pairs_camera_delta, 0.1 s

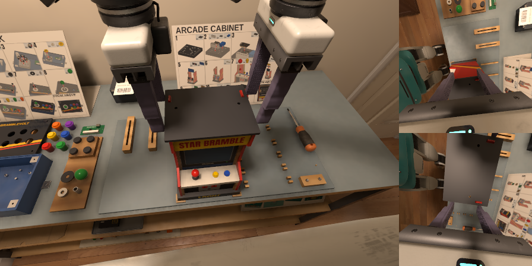R 117 -62 365, -2 59 81, -10 -81 58, 70. L -82 -45 353, 2 59 81, -10 -80 59, 70. Base. Head -8 54. Camera 547, 0 -59 -81

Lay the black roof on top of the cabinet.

R: position x=-7 y=+1 z=-1 rotation rx=-0.1 ry=-1.7 rz=+1.1 | L: position x=+8 y=+0 z=+0 rotation rx=+0.2 ry=+1.7 rz=-1.3 grip=-1 | base forward=+0 left=+0 turn_left=+0.0
